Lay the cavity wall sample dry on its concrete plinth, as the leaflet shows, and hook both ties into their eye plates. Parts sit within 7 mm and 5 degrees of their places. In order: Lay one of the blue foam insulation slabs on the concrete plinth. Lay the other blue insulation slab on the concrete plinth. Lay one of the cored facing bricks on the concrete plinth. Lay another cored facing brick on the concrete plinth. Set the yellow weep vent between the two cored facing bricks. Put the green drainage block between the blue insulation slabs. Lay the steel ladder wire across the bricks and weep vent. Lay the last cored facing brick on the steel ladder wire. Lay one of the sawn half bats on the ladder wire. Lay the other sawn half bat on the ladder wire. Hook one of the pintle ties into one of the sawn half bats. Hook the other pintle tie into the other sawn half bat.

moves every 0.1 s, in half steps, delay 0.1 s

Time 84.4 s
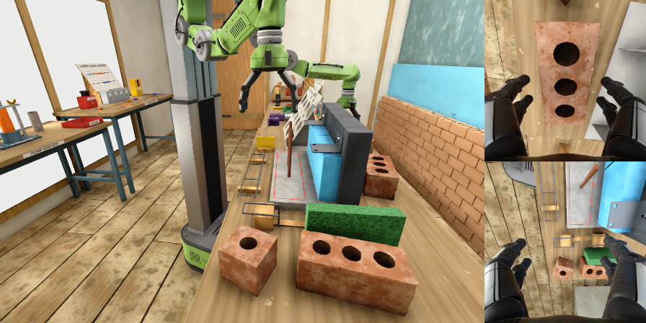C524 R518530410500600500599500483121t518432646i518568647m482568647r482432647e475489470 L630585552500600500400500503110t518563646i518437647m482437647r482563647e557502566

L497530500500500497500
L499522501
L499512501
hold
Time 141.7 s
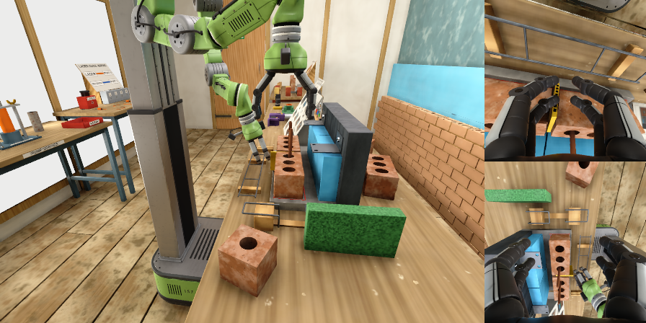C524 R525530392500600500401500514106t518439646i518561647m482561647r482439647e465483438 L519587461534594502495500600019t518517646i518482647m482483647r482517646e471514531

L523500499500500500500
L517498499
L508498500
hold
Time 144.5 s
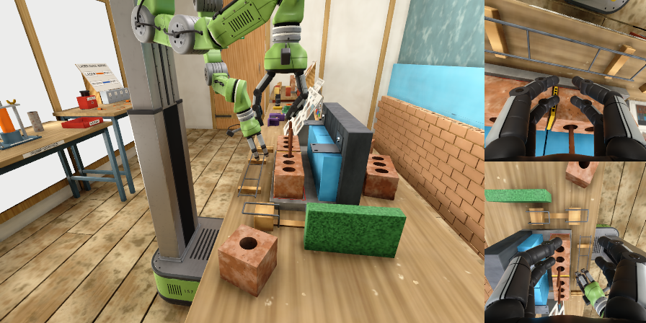C524 R525530392500600500401500514055t518488646i518559646m482559646r482476648e465483438 L516584461534594502495500600019t518517646i518483647m482483647r482517646e470514533

Rr500510498
R499498504r500509499
R497498506
Rr500503500
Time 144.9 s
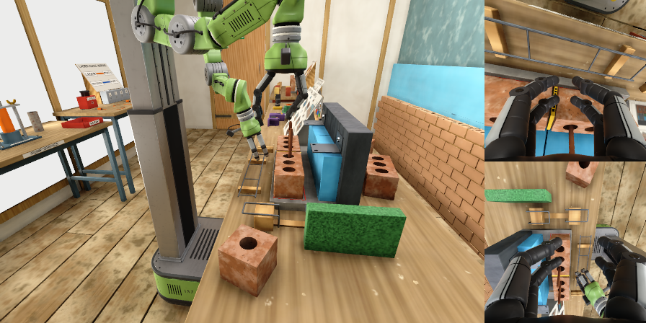C524 R525530392500600500401500514055t518489646i518559646m482559646r482487647e465483438 L516584461534594502495500600019t518517646i518483647m482483647r482517646e470514533

hold
hold
R505504494500494500500 L499484507
R512510487499488501500 L499468516500498503500
R516516479496480502500e520516483 L500458535503498508500e499494507
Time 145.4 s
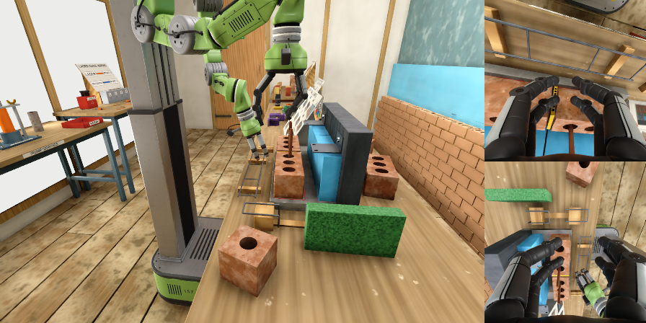C524 R525530392500600500401500512055t518489646i518559646m482559646r482489647e465484437 L516583462534594502495500600019t518517646i518483647m482483647r482517646e470514533

R517520478496474502500e523524483 L503456557506498511500e493496531
R523524475496470502500 L509454579506498514500
R526528472494468503500 L517456594509496517500
R528528469493464505500 L525460601512498519500
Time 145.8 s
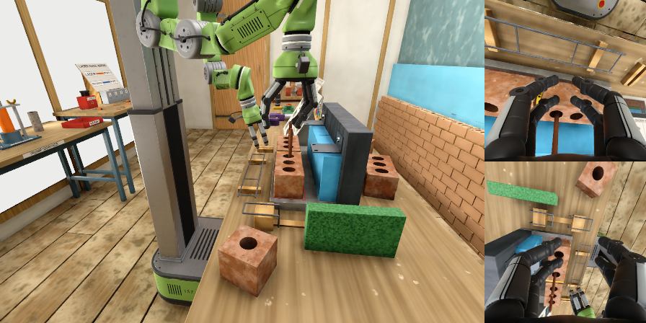C524 R530535387498600498400498495055t518489646i518559646m482559646r482489647e470487434 L517574472527596505494497600019t518517646i518483647m482483647r482517646e468513540

R528530469493464505500 L533462603512500519500
R528532466494464503500 L544464600511500518500
R530532467494464503500 L551464595512500516500
R530530467493464505500 L558464591512502514500
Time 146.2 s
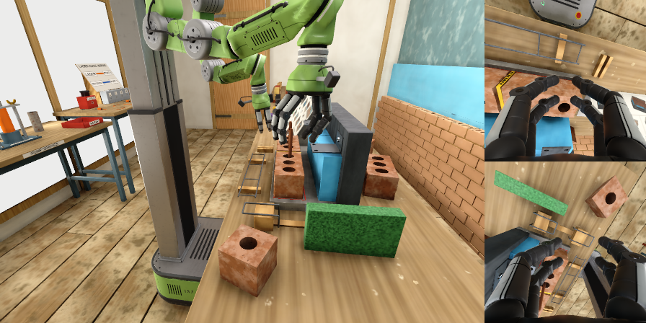C524 R536542379495600494405493469055t518489646i518559646m482559646r482489647e477487429 L523566494514598511494489599019t518517646i518483647m482483647r482517646e466510546

R528532469493462505500 L565464589510504512500
R527532470495462506500 L569466587510504512500
R528530472495464506500 L571466586510504509500
R528530472495464506500 L572466584509506508500
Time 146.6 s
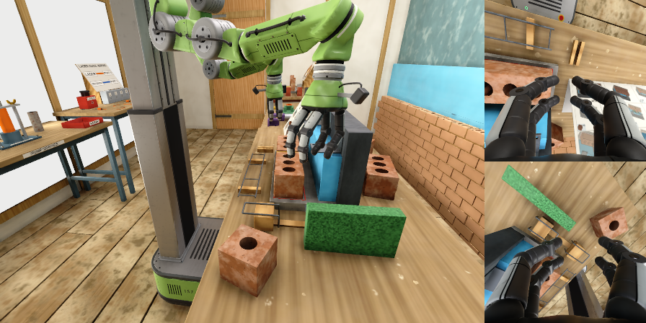C524 R542549372492599489417488445055t518489646i518559646m482559646r482489647e484487424 L536558512504598517498483598019t518517646i518483647m482483647r482517646e470508544

R526530475495464506500 L572464584509506508500
R526528478495464506500 L568464586509506505500
R527526482496462504500 L564464590507506504500
R528524487494462503500 L557464595504506501500
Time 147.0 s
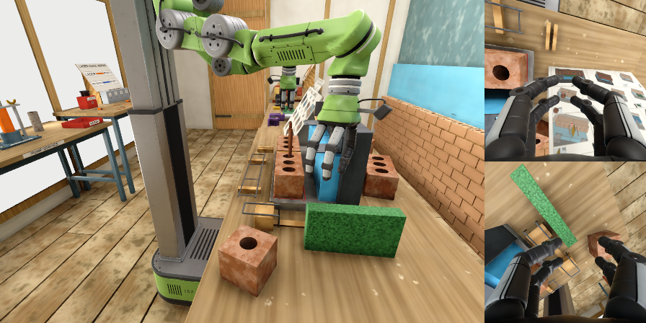C524 R549556365490598483437481424055t518489646i518559646m482559646r482489647e492486419 L552551532499597523504477597019t518517646i518483647m482483647r482517646e482504542

R527522495494464503500 L550462597
R528520502494464503500 L536462600499502499500
R530518506494464503500 L522458604494500497500
R529518507494466503500 L502454605488496495500e506476532
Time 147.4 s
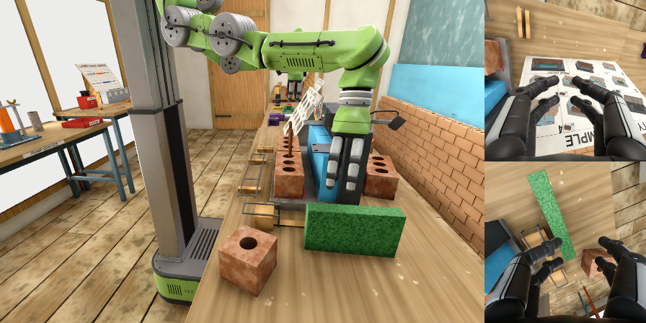C524 R555561364492597479457477412055t518489646i518559646m482559646r482489647e496486419 L561544549498597523507478597019t518517646i518483647m482483647r482517646e488503544

R524518509494470503500e519502503 L485454600483490495500
R519522509496476502500 L473456586480488498500
R513528509497482500500 L465462574480488498500
R512528505499488499500 L467468557482490499500
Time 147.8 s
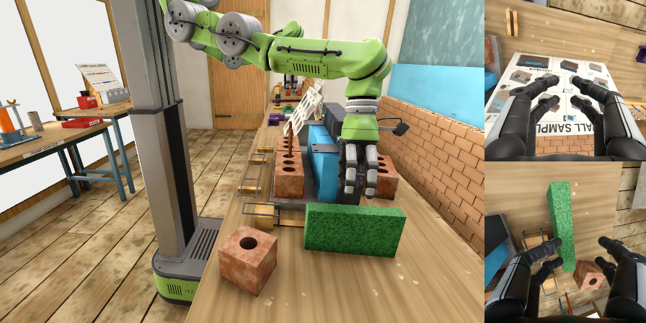C524 R560566365494596474478473406055t518489646i518559646m482559646r482489647e499486420 L560535569500599510501490599019t518517646i518483647m482483647r482517646e487497551

R504530504500492500500 L472476540486492501500
R501520501 L484486521
R499508501499498499500 L493496507
L499500501
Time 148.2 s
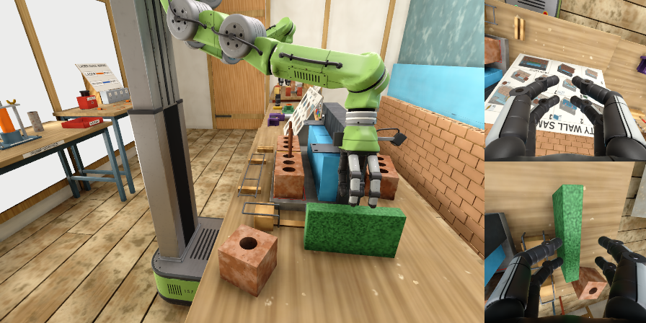C524 R562571366495596473484473405055t518489646i518559646m482559646r482489647e501487419 L554530578500600500495500600019t518517646i518483647m482483647r482517646e485493554

L499500501500498500500
hold
hold
L497498500
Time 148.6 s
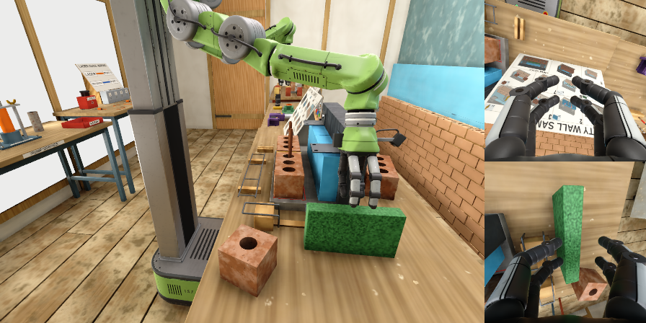C524 R562572366496596473485472405055t518489646i518559646m482559646r482489647e501488420 L554530578500600500494500600019t518517646i518483647m482483647r482517646e485493554

hold
R499498499
hold
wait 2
R496512502
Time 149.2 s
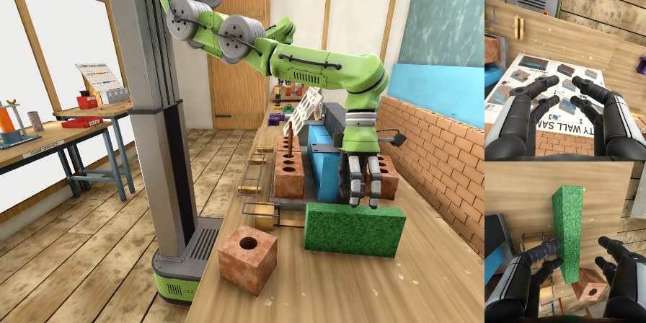C524 R562572366496596473485472405055t518489646i518559646m482559646r482489647e501488420 L554530578500600500494500600019t518517646i518483647m482483647r482517646e485493554

R496526502
R496532502
R496532502500500500500e506504497 Le496476499
R496528502
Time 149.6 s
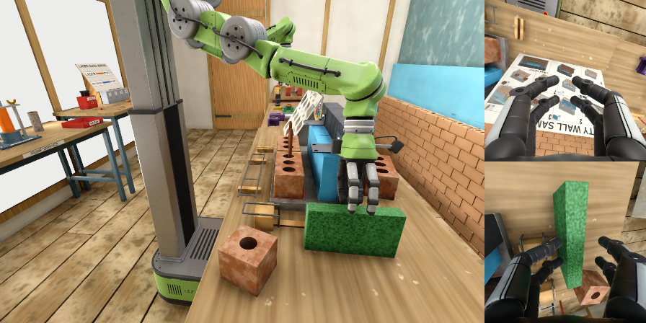C524 R562576366496596473485472405055t518489646i518559646m482559646r482489647e502488419 L554530578500600500494500600019t518517646i518483647m482483647r482517646e485493554

R497520500
hold
hold
R499498501
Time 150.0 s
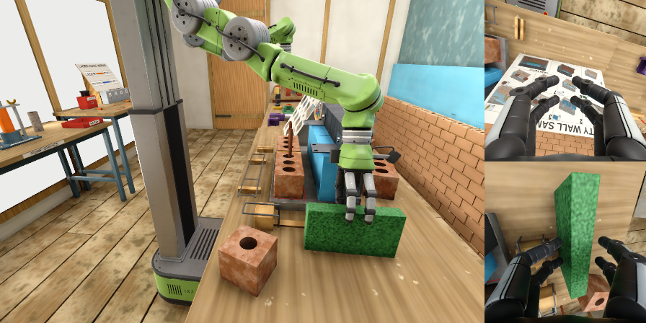C524 R562581366495596473485473405055t518489646i518559646m482559646r482489647e503489418 L554530578500600500494500600019t518517646i518483647m482483647r482517646e484490554

hold
hold
Rt500511497i500493501m500492501r500508497
Rt500514494i500492501m500491501r500509496
Rt500513494i500492501r500509496
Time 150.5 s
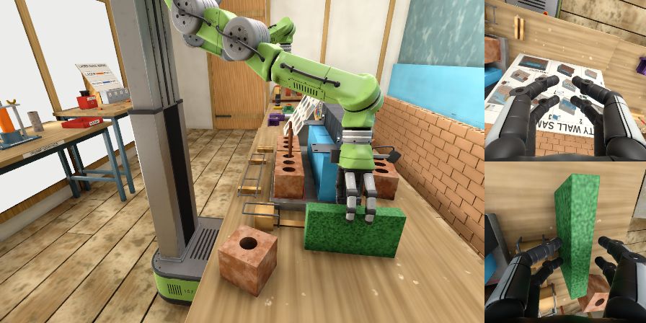C524 R562581366495596473485473405052t518491646i518558647m482558646r482490646e503489418 L554530578500600500494500600019t518517646i518483647m482483647r482517646e484490554

Rt500507496i500495500m500494500r500507497
Ri500496500r500505497
Ri500497499r500504497
Rt500501500i500496500m500497500
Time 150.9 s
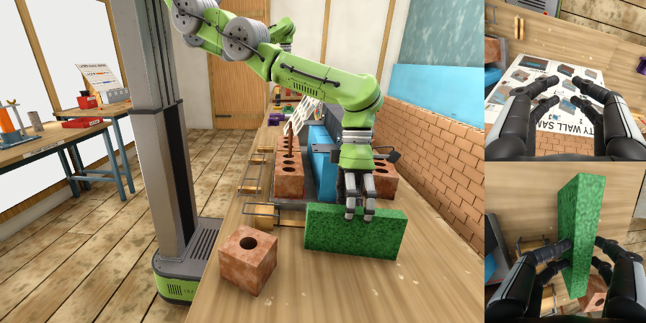C524 R562581366495596473485473405032t518503641i518551647m482549647r482500642e503489418 L554530578500600500494500600019t518517646i518483647m482483647r482517646e484490554

Ri500496499m500496499r500503497
Rt500501501i500495499r500503497
Ri500494500m500495500r500504497
Rt500501501i500492500r500506496
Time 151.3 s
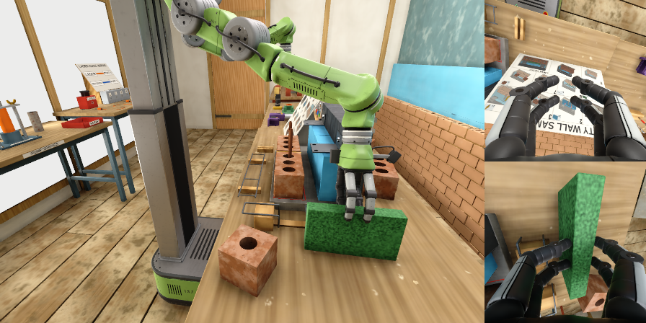C524 R562581366496596473485473405031t518502641i518550646m482548646r482501640e503489418 L554530578500600500494500600019t518517646i518483647m482483647r482517646e484490554

Ri500491500m500494500r500507495
R496496502
R496484502
R497470500t500502496i500499500m500500501r500503498
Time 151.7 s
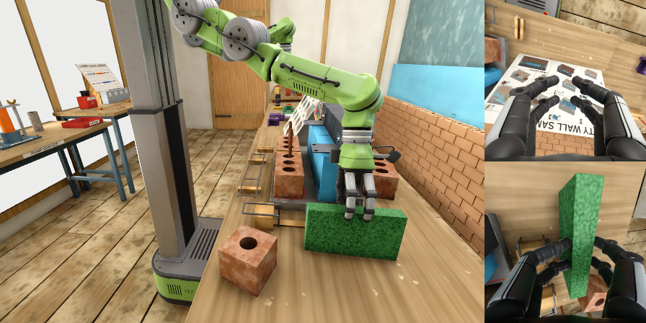C524 R562581366496596473485473405031t518502643i518549646m482548646r482502639e503489418 L554530578500600500494500600019t518517646i518483647m482483647r482517646e484490554

R490452502t500502495i500498501r500504497
R483438504i500497501m500499501r500506496
R468434506i500494501m500496500r500507495
R454434509t500501498i500492500m500494500r500507496
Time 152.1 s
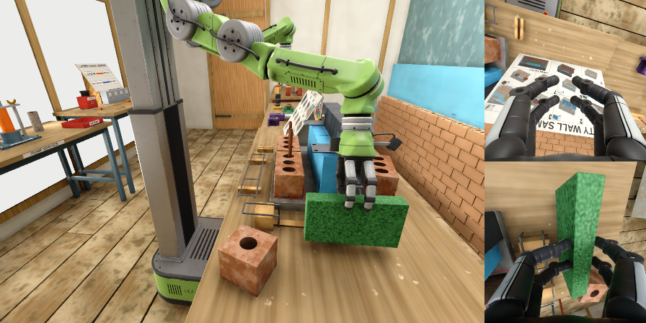C524 R560572366496596473485473405032t518502639i518550647m482550647r482503637e498490421 L554530578500600500494500600019t518517646i518483647m482483647r482517646e484490554

R441428511t500502497i500491500m500493500r500506497
R433424512500502503500
R437428510
R445438510
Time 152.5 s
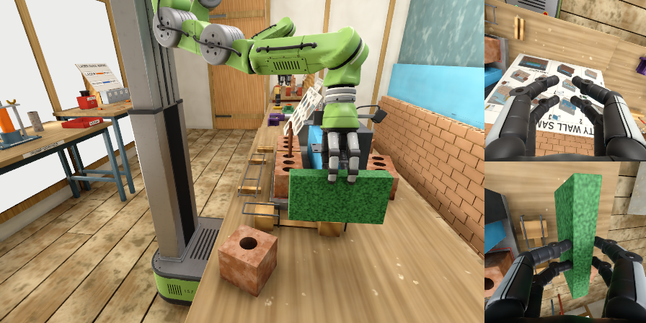C524 R549557368496596472484472405030t518503638i518549647m482549647r482504638e486491426 L554530578500600500494500600019t518517646i518483647m482483647r482517646e484490554

R458452508
R469466504
R485480502501500501500
hold
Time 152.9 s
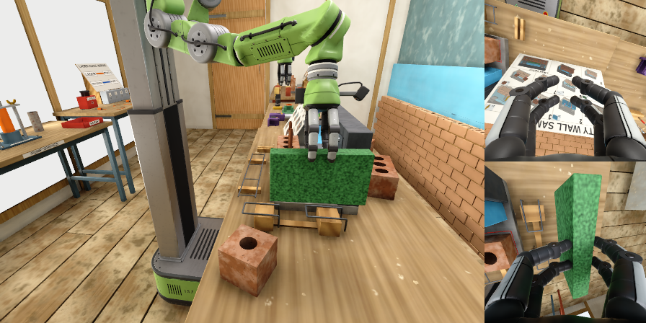C524 R540547369496596473484472405030t518503637i518548647m482549647r482504638e479489430 L554530578500600500494500600019t518517646i518483647m482483647r482517646e484490554

hold
R497500500
hold
hold
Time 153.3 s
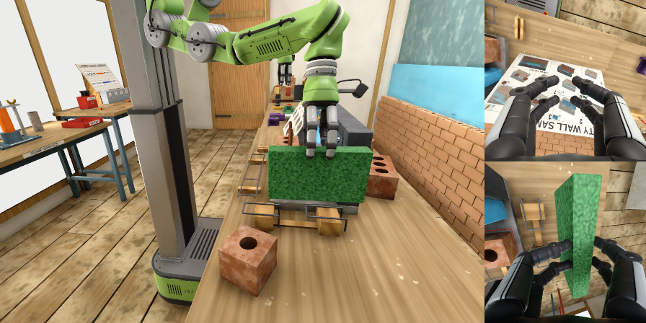C524 R539546369495596473484473405030t518503637i518548647m482549647r482504638e478489430 L554530578500600500494500600019t518517646i518483647m482483647r482517646e484490554

B502499500
B510494500
B520488501
B531481501
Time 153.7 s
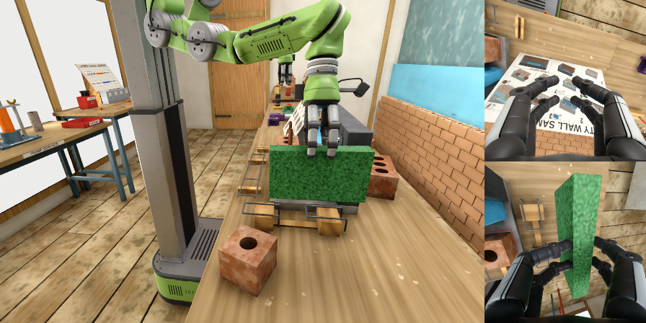C524 R541545368496596473484472405030t518503637i518548647m482549647r482504638e480489428 L555530577500600500494500600019t518517646i518483647m482483647r482517646e486490553

B540476501
B547472501
B551469501
B552468501
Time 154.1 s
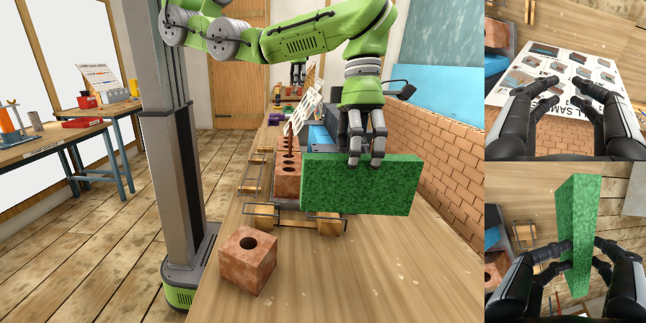C524 R558546355495596473485473405030t518503637i518548647m482549647r482504638e494489417 L572530563500600500494500600019t518517646i518483647m482483647r482517646e500490541

B551469502
B546472502
B541475501
B533480500
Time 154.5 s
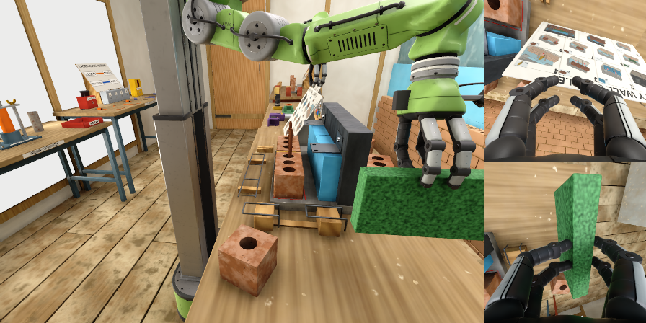C524 R577546339495596473485473405030t518503637i518548647m482549647r482504638e513489401 L590530548500600500493500600019t518517646i518483647m482483647r482517646e518490525

B524486501
B513492501
hold
hold
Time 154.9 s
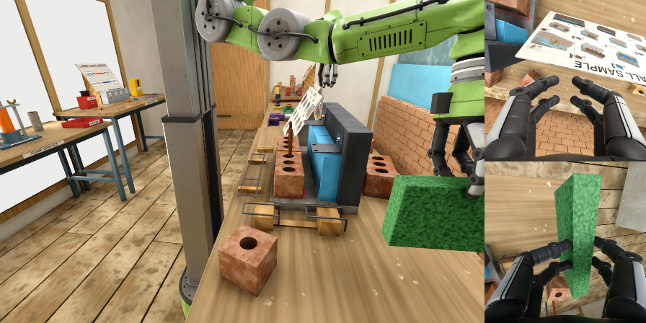C524 R586547333495596473485473405030t518503637i518548647m482549647r482504638e523489393 L598530541500600501493499600019t518517646i518483647m482483647r482517646e527490517

hold
hold
hold
hold
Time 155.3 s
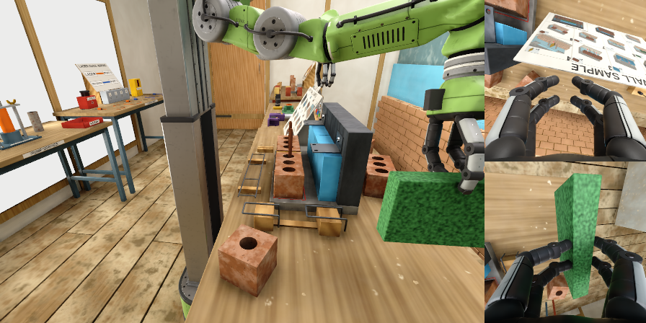C524 R584546334496596473485473405030t518503637i518548647m482549647r482504638e523489393 L597530543500600500493500600019t518517646i518483647m482483647r482517646e528490517

hold
hold
hold
hold
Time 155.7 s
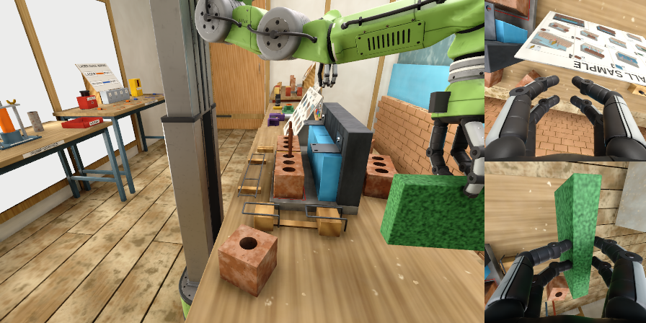C524 R585546333496596473485473405030t518503637i518548647m482549647r482504638e523489393 L598530542500600500493500600019t518517646i518483647m482483647r482517646e528490517

R508488515500496500500
R524478527499490501500
R536468541496484502500
R542460552497480500500
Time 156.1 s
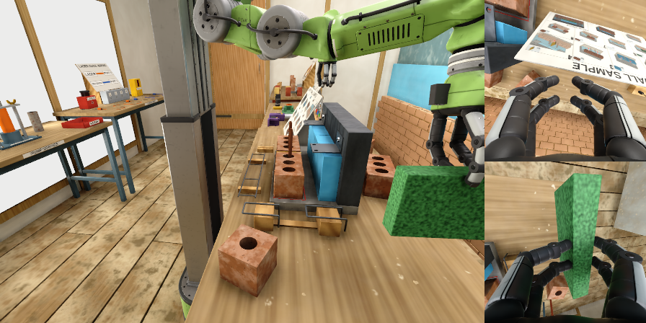C524 R589542338497596472492471405030t518503637i518548647m482549647r482503638e524488395 L597530542500600500493500600019t518517646i518483647m482483647r482517646e528490517

R546450566497476500500
R549444577497474500500
R546442583497474497500
R542442584497474494500
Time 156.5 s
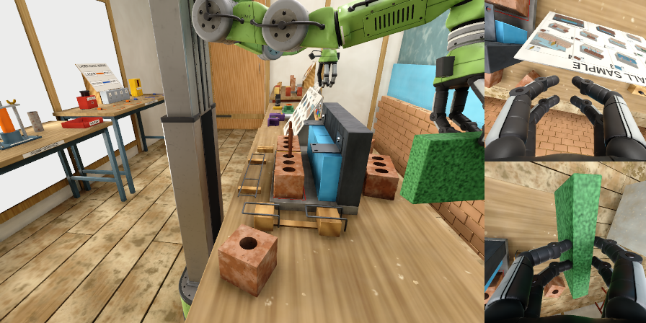C524 R598533351502595469507469405030t518503637i518548647m482549647r482503638e526485399 L597530542500600500493500600019t518517646i518483647m482483647r482517646e528490517

R535444589497476492500
R530446592498476490500
R519448595499476489500e483504531
R506450597499476486500
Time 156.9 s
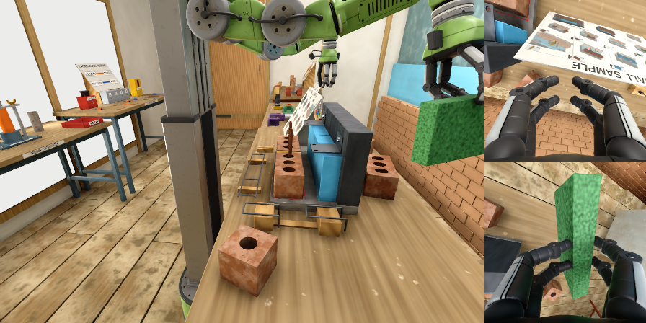C524 R607520373515594468523465409030t518503637i518548647m482549647r482503638e524482407 L598530542500600500493500600019t518517646i518483647m482483647r482517646e528490517

R493454602499478486500
R483458601499476486500
R472466602498474487500
R462472601498474487500
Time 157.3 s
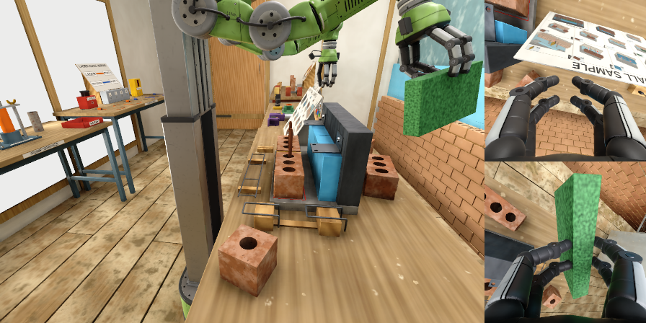C524 R605512392529591470534461414030t518503637i518548647m482549647r482503638e517483412 L597530542500600500493500600019t518517646i518483647m482483647r482517646e528490517

R452480597498474490500
R444484595498474493500
R436488591498474493500
R428492585500474494500
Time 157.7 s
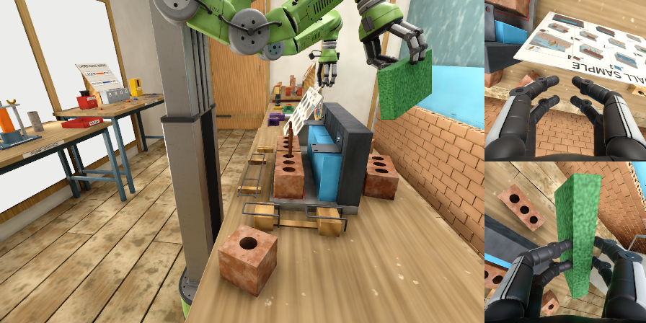C524 R595507413541588475547456423030t518503637i518548647m482549647r482503638e504486414 L597530542500600500493500600019t518517646i518483647m482483647r482517646e528490517

R420498579500474497500
R416500575503474500500
R411504568506476500500
R408508562507476501500
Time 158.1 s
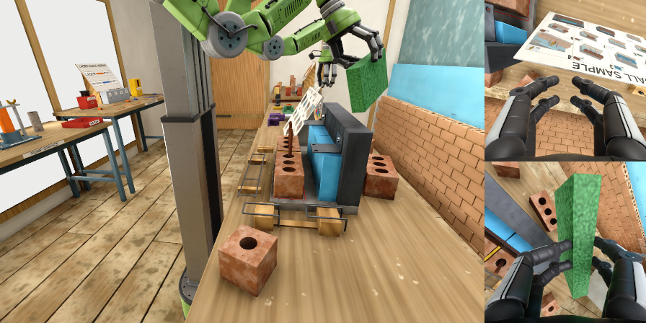C524 R579506430548586484559455433030t518503637i518548647m482549647r482503638e489487411 L597530542500600500493500600019t518517646i518483647m482483647r482517646e528490517

R404514558506476503500
R403520553506474503500
R410528548504474504500
R420536541502476507500
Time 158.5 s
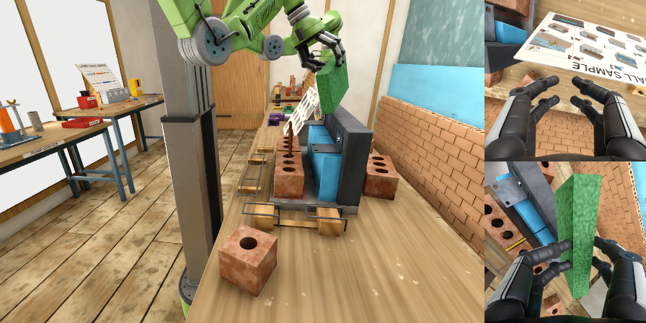C524 R559509443550587496570457443030t518503637i518548647m482549647r482503638e480491400 L597530542500600500493500600019t518517646i518483647m482483647r482517646e528490517

R436544534497478506500
R450550528495478506500
R464558524489478506500
R475566521486478506500
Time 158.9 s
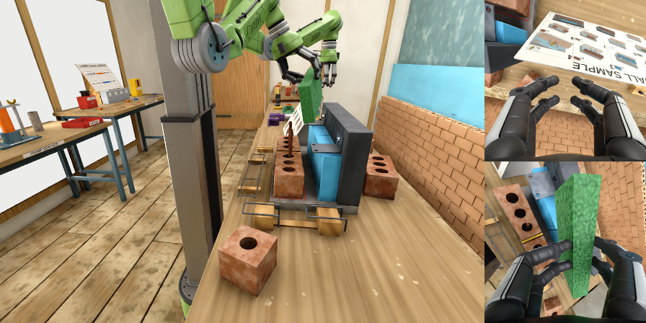C524 R547519450547588501580458457030t518503637i518548647m482549647r482503638e479494391 L597530542500600500493500600019t518517646i518483647m482483647r482517646e528490517

R485580519483476506500
R495590514480476507500
R501590511480478507500
R503580506485484505500
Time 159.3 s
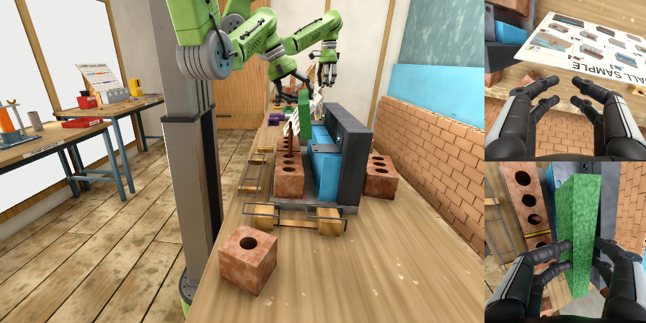C524 R545536453543590496587457477030t518503637i518548647m482549647r482503638e481498390 L597530542500600500493500600019t518517646i518483647m482483647r482517646e528490517

R503562503490490502500
R501544501
R500522500500498500500
R499508499
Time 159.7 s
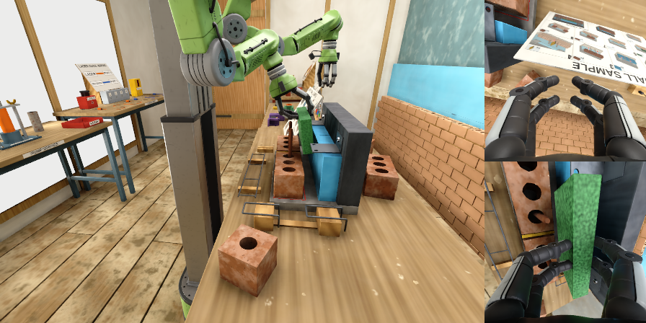C524 R546548454542590493589457485030t518503637i518548647m482549647r482503638e482502392 L597530542500600500493500600019t518517646i518483647m482483647r482517646e528490517

hold
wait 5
R499500499
hold
R499498499
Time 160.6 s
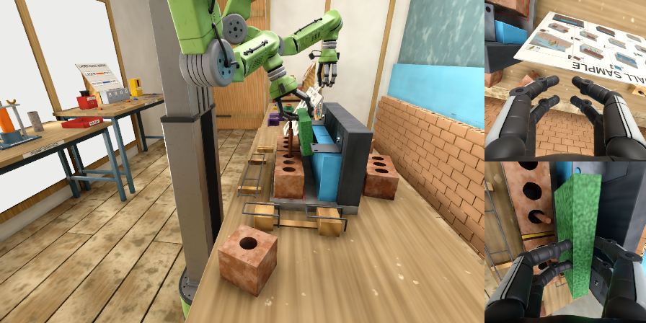C524 R546549454542591494589458485030t518503637i518548647m482549647r482503638e482502391 L597530542500600500493500600019t518517646i518483647m482483647r482517646e528490517

R499498499
R499500499
R507512498499502501500
R513524498497504503500
R511532499
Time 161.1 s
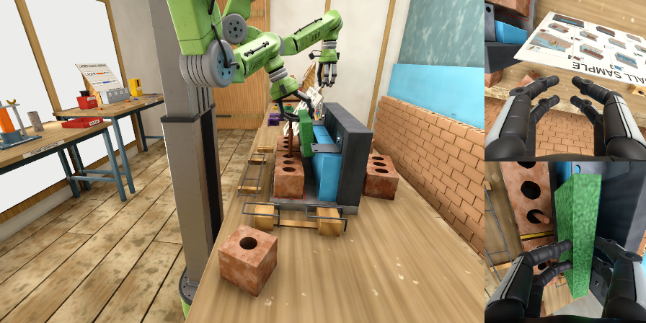C524 R547551453541591492590458485030t518503637i518548647m482549647r482503638e482502392 L597530542500600500493500600019t518517646i518483647m482483647r482517646e528490517

R506536500500500503500
R501538499
R499536499500500500500
R499536499
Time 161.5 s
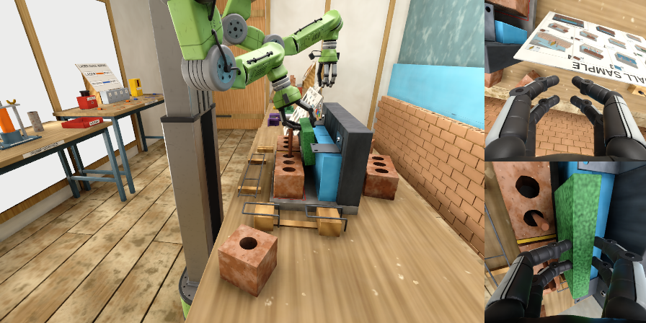C524 R549559453539592492590460484030t518503637i518548647m482549647r482503638e482504394 L597530542500600500493500600019t518517646i518483647m482483647r482517646e528490517

R499536499
R501536499
R500536497
R500536500
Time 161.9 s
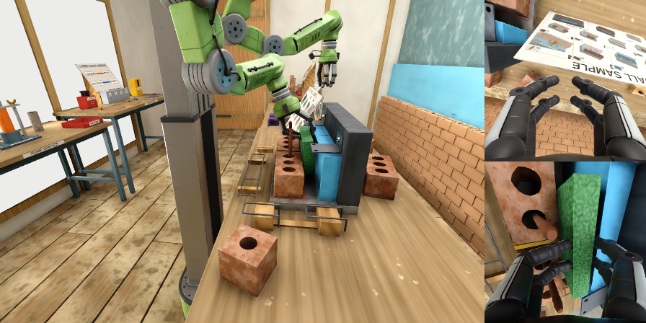C524 R549566453539591491590460485030t518503637i518548647m482549647r482503638e482506394 L597530542500600500493500600019t518517646i518483647m482483647r482517646e528490517

R499536499
R499528499
R499520499
R500512500t500502498i500494500m500497500r500501500
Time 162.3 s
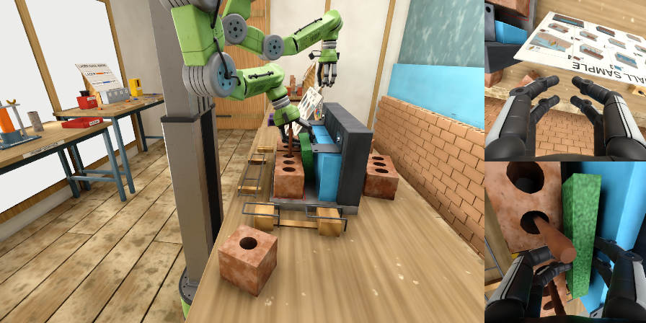C524 R549573453540591491590459485030t518503637i518548647m482549647r482503638e482508395 L597530542500600500493500600019t518517646i518483647m482483647r482517646e528490517

Rt500502497i500495500m500497499r500502499
Rt500501497i500497500
Rt500501497m500496500
Rt500490504i500499500m500494500r500495503
Rt500488505i500499500m500492500r500492504
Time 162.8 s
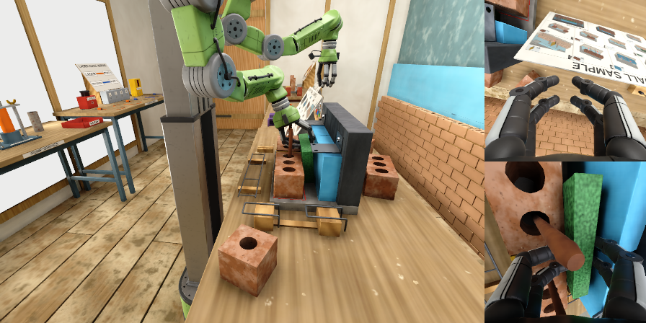C524 R549574453540591492590459484030t518503634i518549647m482550646r482504638e482508394 L597530542500600500493500600019t518517646i518483647m482483647r482517646e528490517

Rt500488505m500491500r500492504
R499502499m500491500r500492504
Rt500499500m500491500r500491504
Ri500501500r500491504
